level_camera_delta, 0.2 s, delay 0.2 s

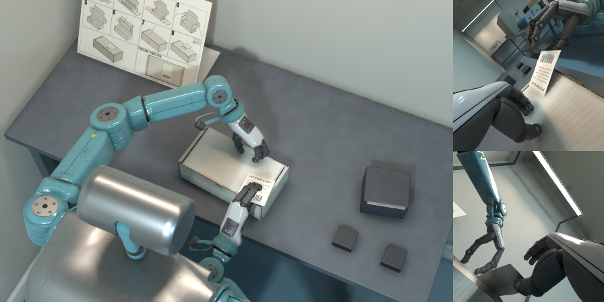R 46 1509 796, 52 32 79, 18 -95 26, 41, tips 16 18 124, 21 74 126, 4 74 125. L 39 1558 950, 0 100 0, -85 0 53, 29, tips 16 -25 124, 21 -69 125, 4 -69 125. Base. Camera 2454, -1 85 52, 100 1 0

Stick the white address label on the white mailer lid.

R500500501500500500498t500502500i500500500m500501500 L498507501500500501505t497503501i500500500m500498501 B500500500
